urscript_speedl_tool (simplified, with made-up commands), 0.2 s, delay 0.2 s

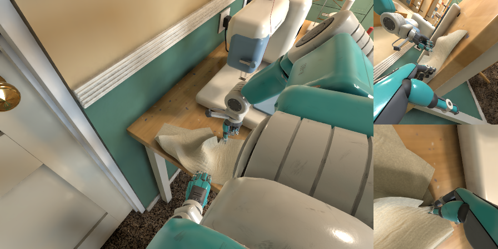R 113 479 310, -11 81 -58, 15 59 79, 0, tips 9 28 83, 11 35 83, 4 30 41, -7 29 37, -14 28 34. L 45 498 170, 13 92 36, -32 39 -87, 63, tips 10 8 81, 14 -68 82, 3 -69 83, -8 -70 80, -19 -69 68. Head -55 52. Camera 1253, 0 79 61, 100 0 0

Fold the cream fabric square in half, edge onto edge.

right: speedl(in_tool([0.001, 0.011, -0.023, 0.00, 0.00, 0.00]), a=5)
right: rq_move(255)
right: set_thumb([-0.005, -0.116, 0.025])
right: set_index([-0.014, 0.100, 0.025])
right: set_middle([0.000, -0.010, 0.026])
right: set_ring([0.000, -0.010, 0.021])
right: set_little([-0.002, -0.001, 0.012])
left: speedl(in_tool([0.000, 0.000, 0.000, 0.00, 0.00, 0.00]), a=5)
left: rq_move(47)
left: set_thumb([0.000, 0.000, 0.000])
left: set_index([0.000, 0.000, 0.000])
left: set_middle([-0.002, -0.005, 0.004])
left: set_ring([0.000, 0.000, 0.000])
left: set_little([0.000, 0.000, 0.000])
set_head([0.00, 0.00])
